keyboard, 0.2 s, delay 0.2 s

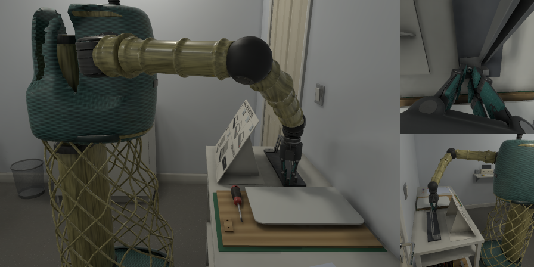R 353 537 1134, 0 100 0, 94 0 -34, 15. Base. Camera 568, 0 30 95, 100 -1 0

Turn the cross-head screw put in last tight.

> d1 q6
